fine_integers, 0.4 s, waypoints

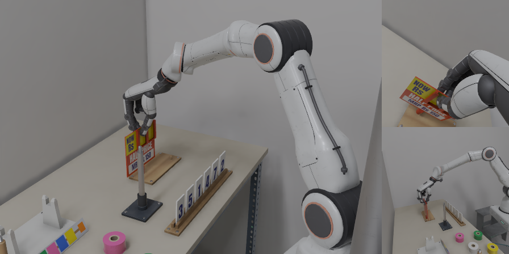R 781 -89 164, 6 2 -100, 96 26 6, 0, tips 21 55 176, 33 74 178, 8 74 177, -14 57 90, -30 56 81. Base. Camera -256 761 771, 63 -66 -41, -72 -69 1
78089,-8908,16444,18888,24659,801,0,2147,5518,17564,3344,7351,17755,830,7393,17722,-1374,5705,9038,-2991,5574,8138,0,0,0

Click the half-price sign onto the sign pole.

78097,-8883,18170,18886,24657,804,33,2447,8318,16464,2944,5951,17155,730,5993,17022,-1364,5805,8396,-2962,5759,7601,8,1,-3
